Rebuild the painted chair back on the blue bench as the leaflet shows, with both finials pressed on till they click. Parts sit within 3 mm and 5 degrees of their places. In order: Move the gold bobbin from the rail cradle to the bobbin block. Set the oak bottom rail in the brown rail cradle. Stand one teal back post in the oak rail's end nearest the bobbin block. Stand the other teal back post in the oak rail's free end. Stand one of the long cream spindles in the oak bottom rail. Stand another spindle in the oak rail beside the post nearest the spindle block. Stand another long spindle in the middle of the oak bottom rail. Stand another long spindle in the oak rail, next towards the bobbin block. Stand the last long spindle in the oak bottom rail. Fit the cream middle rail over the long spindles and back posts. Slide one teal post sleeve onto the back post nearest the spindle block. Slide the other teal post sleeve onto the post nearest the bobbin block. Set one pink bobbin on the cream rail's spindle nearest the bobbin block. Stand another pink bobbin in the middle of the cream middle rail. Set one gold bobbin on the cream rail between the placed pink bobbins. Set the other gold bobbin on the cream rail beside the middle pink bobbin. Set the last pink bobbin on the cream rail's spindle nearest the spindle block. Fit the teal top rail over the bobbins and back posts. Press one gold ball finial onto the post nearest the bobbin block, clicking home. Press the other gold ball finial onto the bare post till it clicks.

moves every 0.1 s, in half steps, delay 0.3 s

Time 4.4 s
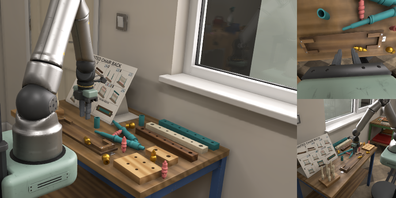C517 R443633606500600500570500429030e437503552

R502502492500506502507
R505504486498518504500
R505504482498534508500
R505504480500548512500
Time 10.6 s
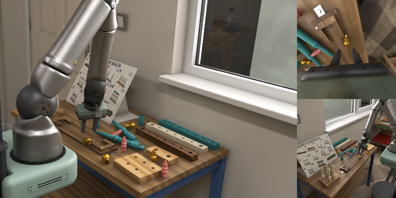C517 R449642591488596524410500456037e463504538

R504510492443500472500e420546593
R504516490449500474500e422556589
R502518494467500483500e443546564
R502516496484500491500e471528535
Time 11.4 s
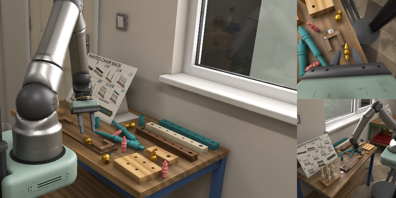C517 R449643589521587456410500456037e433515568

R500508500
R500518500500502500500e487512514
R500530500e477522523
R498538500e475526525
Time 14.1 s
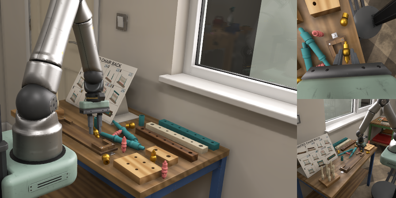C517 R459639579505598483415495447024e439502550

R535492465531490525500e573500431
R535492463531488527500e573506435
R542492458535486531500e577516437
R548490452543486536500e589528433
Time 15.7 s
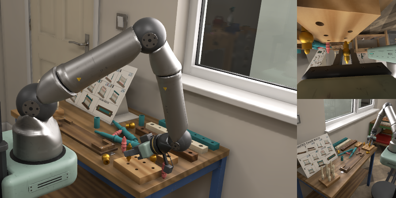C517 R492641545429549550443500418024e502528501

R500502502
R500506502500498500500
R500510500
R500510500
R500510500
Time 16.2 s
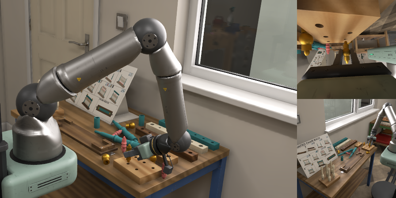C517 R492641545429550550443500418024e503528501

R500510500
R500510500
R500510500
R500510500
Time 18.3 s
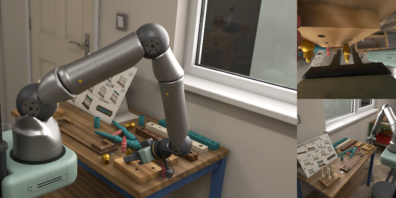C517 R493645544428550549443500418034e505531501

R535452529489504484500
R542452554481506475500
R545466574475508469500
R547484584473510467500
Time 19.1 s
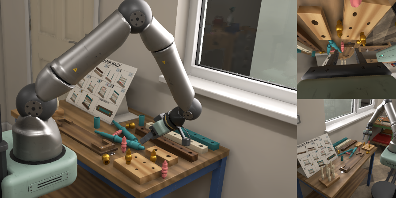C517 R509630556446573541438499421052e491515512

R539524588471510465500
R537526588471510465500
R537532586469510467500
R535536581471508471500
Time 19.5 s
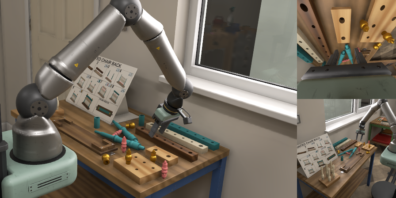C517 R518634576470592525433498426052e483513530

R527540565479506479500
R518542545489504486500
R511534520
R504522504
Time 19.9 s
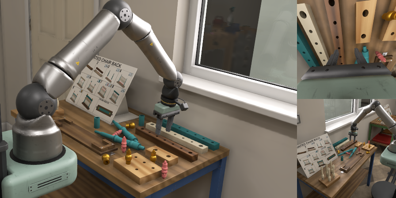C517 R526640595494600505428499431052e475521553

hold
hold
hold
R500502500
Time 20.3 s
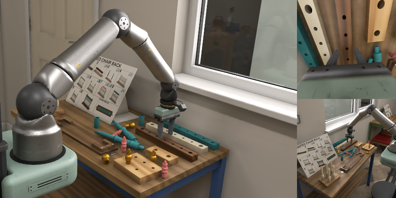C517 R529647601500600500426500432052e474528561

R500510500
R500520498
R500532498
R500540500
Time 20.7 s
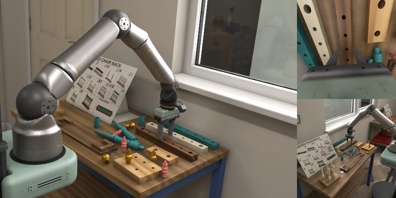C517 R529648601500600500426500432052e474528561

R500536500
R500524500
R500512498
R500504500
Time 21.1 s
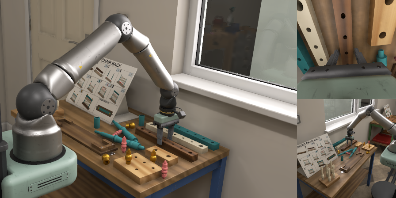C517 R529655601500600500426500432052e476532563

hold
R500500500500500500460
R500500500498500500460
R500500500500500500463
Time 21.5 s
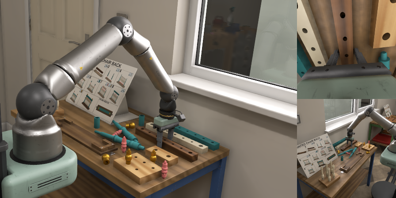C517 R529657601500600500426500432052e477534564

R500500500500500500500
hold
R500494500
R500486500
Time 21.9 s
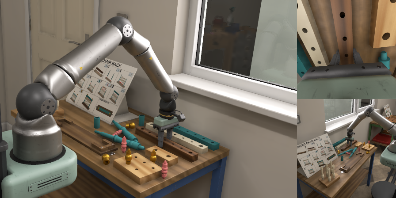C517 R529657601500600500426500432038e477534564

R496472502
R490460504
R466448511500496502500
R439444520500494502500
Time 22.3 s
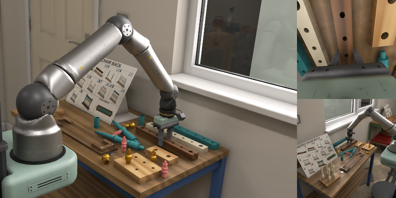C517 R529655601500600500426500432038e477533564

R417454525500492504500
R407466526502488506500
R403474526502486506500
R401478528502486506500
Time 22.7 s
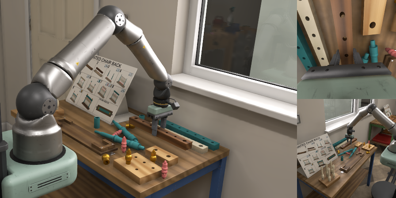C517 R519645604499600500428499430038e470525562

R399482528500488506500
R399486524498492504500
R397490520498496504500e456482502
R395492518496500504500e458484502
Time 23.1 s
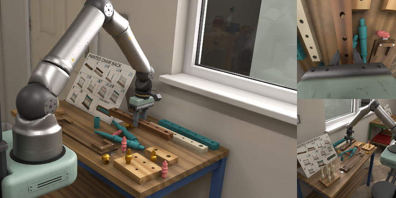C517 R498639610495600501436497423038e460517561

R397494514494504504500e452488506
R396498510494506504500
R396502502494508504500
R396506496492510502500
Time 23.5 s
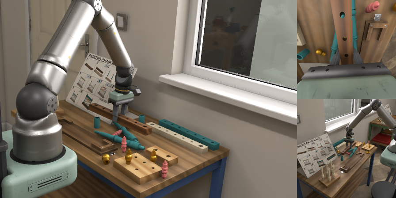C517 R475637615492600498437494422038e449513562

R398516488492510502500
R407526480494508502500
R431536481496506502500
R455540484
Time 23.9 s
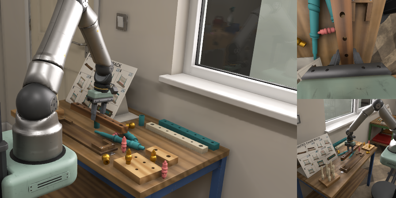C517 R452639615490599493432488427038e438512564

R478530491
R492516498
R498508500
R502502500
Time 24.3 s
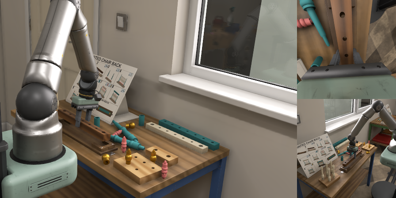C517 R438647611489599491430486430038e431513567

R502498500
hold
R500500500
R500506500
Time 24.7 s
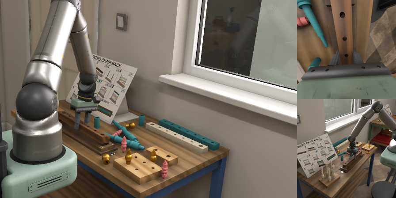C517 R438648611489599491430486430038e431515568

R500510500
R502508498
R504502496
R504502496
R502504500498500498500
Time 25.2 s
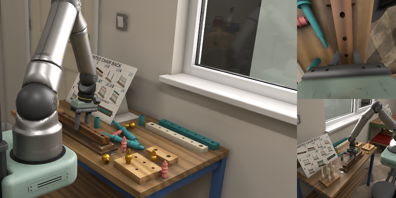C517 R438650611489599491430486430038e431515569

R504504502
R504502504500500498500
R504502502508500492500
R502504502515500485500
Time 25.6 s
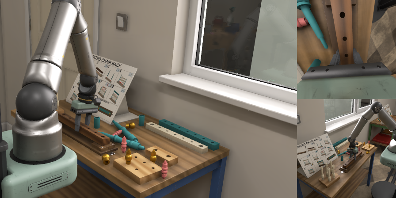C517 R438650611489599491430486430038e431516569

R500508502515500487500
R500512500508500490500
R500512500504500496500
R500510500
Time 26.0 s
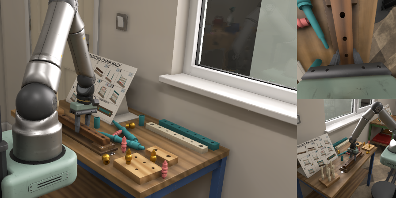C517 R438651611496600496429494430038e428515569

hold
hold
R500500500
hold
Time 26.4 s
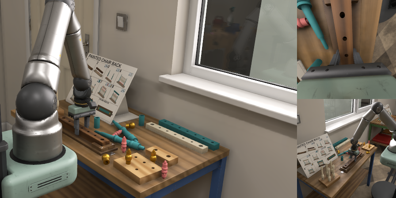C517 R438654611500600500429500430038e426516569

R500500500500500500510
R500500500500500500508
hold
hold
hold
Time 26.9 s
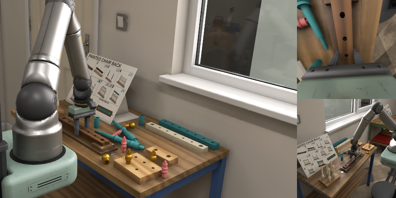C517 R439654611500600500429500430048e425516570

R500494500
R500482500
R500466500
R504450500498498498492
R520440493492496492500
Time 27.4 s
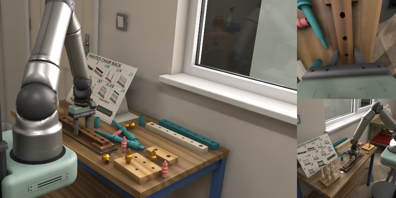C517 R439653611500600500429500430046e425516569

R541438488485494483500
R569450481477490473500
R591466474469488465500
R603484470466488461500
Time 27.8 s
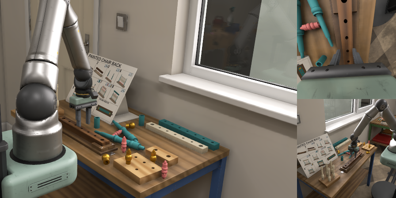C517 R442642610504600496430500428038e423510563

R607500472466486459500e470548545
R607512474468486457500
R601522476470486457500
R581532481475488465500
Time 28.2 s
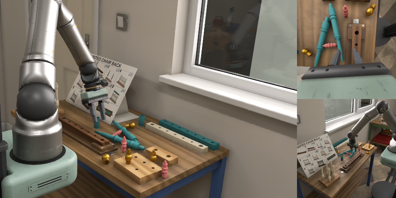C517 R462635604530592476437500422038e415512565

R557540486483492475500
R530534491490496488500
R510522498
R502510500
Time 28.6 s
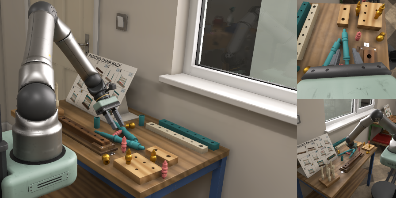C517 R481641599556574462444500417038e408527577

hold
hold
hold
R500512500
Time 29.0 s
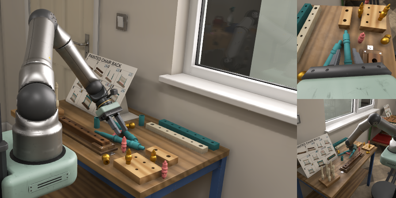C517 R484645599559571461445499416038e407534581

R498524500
R498536500
R500542500
R500540498
R500528500
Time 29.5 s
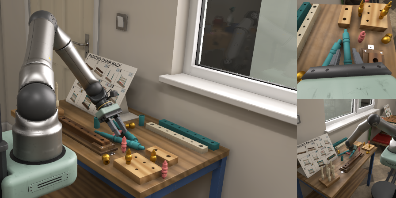C517 R483647599559571461445499416038e407536582

R500514502
R500504500500500500462
hold
hold
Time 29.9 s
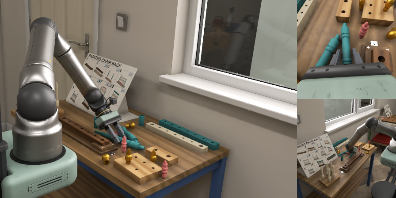C517 R483655599559571461445499416038e407542586

hold
hold
R500496500
R500486500
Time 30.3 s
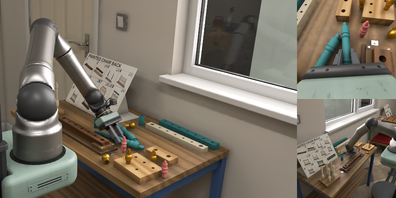C517 R483656599559571461445499416025e407542586

R500468500502498502500
R500452502506496508500
R496438504513490527500
R492430504518484545500
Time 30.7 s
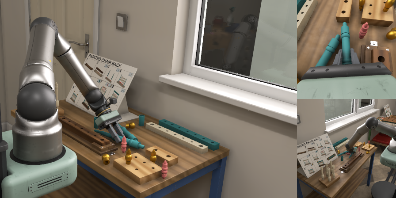C517 R483654599559571461445499416024e407541585

R490428502518482557500
R486430503518480561500
R484432501518482561500
R480434495518484561500
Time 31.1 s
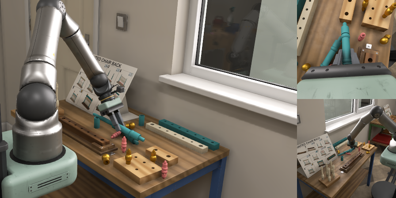C517 R482640599543587474454496411024e416522574

R476438491518482561500
R472444487518482561500
R469450483518482563500
R465456477518482563500
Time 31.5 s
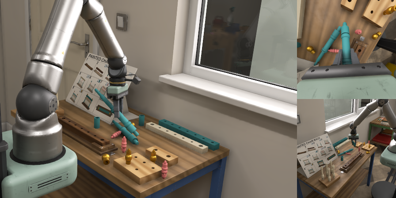C517 R478625599502599490469491405024e440504553

R459466468518482563500
R456480460516482561500
R458502458510482552500
R464518461506486542500
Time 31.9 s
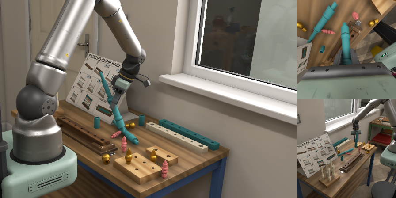C517 R471615594459591501486495401024e454501540

R479524477503492524500
R492518492
R498510498
hold
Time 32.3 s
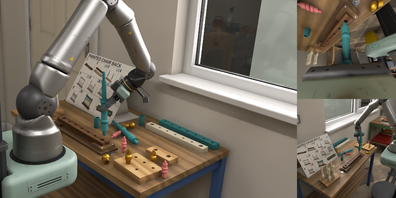C517 R463616586430572501499500400024e465505539

hold
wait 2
R500504500
R502508500500500502500
R502510502
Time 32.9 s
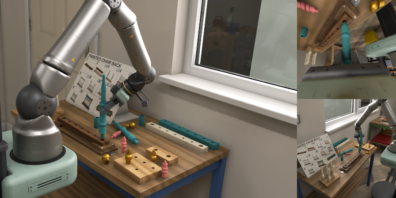C517 R462618585429571500500500400024e467507540

R502510502
R498510500
R500510500
R500510500
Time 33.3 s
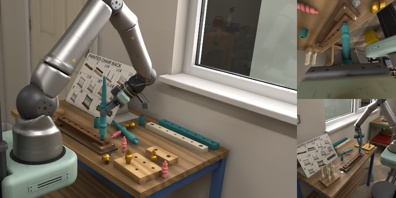C517 R463619585429570500500500400024e468508541

R500510500
R500510500
R500510500
R500510500
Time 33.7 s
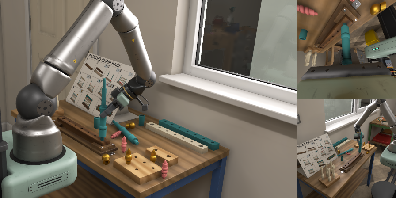C517 R462622585429570500500500400024e470509542

R500510500
R500510500
R500510500
R500508500
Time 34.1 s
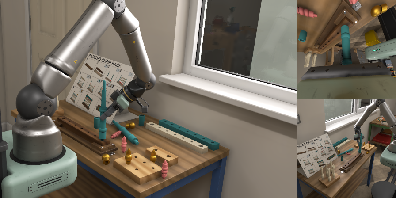C517 R462624585429570500500500400024e471510543

hold
hold
R500502500500500500510
hold
